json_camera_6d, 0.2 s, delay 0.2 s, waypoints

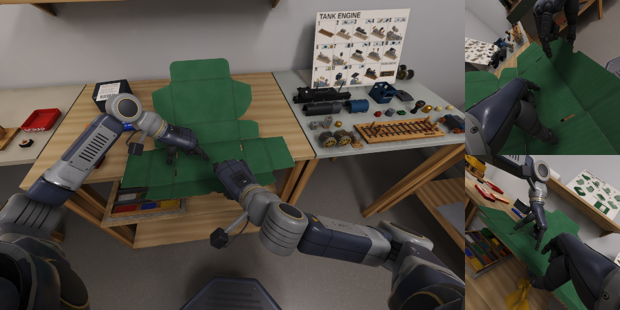R -31 70 525, -26 21 94, -43 -90 8, 37, tips 17 9 124, 15 78 126, 6 43 75, -10 40 66, -21 39 60. L -141 18 611, 0 63 77, -99 12 -10, 73, tips 12 12 123, 14 -107 123, 7 -44 74, -10 -40 66, -21 -39 59. Base. Camera 1312, 0 -64 -77
{"right": {"position": [-0.031, 0.070, 0.525], "rotation": [-0.864, 0.384, -0.325, -0.430, -0.899, 0.080], "gripper": 0.037, "thumb": [0.017, 0.009, 0.124], "index": [0.015, 0.078, 0.126], "middle": [0.006, 0.043, 0.075], "ring": [-0.010, 0.040, 0.066], "little": [-0.021, 0.039, 0.060]}, "left": {"position": [-0.141, 0.018, 0.611], "rotation": [0.156, 0.765, -0.625, -0.988, 0.119, -0.101], "gripper": 0.073, "thumb": [0.012, 0.012, 0.123], "index": [0.014, -0.107, 0.123], "middle": [0.007, -0.044, 0.074], "ring": [-0.010, -0.040, 0.066], "little": [-0.021, -0.039, 0.059]}, "base": [0.000, 0.000, 0.000]}

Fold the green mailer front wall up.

{"right": {"position": [-0.041, 0.020, 0.528], "rotation": [-0.873, 0.372, -0.315, -0.435, -0.887, 0.158], "gripper": 0.019, "thumb": [0.013, 0.021, 0.124], "index": [0.015, 0.079, 0.126], "middle": [0.006, 0.043, 0.075], "ring": [-0.010, 0.040, 0.066], "little": [-0.021, 0.039, 0.060]}, "left": {"position": [-0.142, 0.027, 0.617], "rotation": [0.153, 0.756, -0.636, -0.988, 0.115, -0.101], "gripper": 0.069, "thumb": [0.023, 0.011, 0.123], "index": [0.018, -0.103, 0.125], "middle": [0.007, -0.044, 0.074], "ring": [-0.010, -0.039, 0.064], "little": [-0.021, -0.039, 0.059]}, "base": [0.000, 0.000, 0.000]}
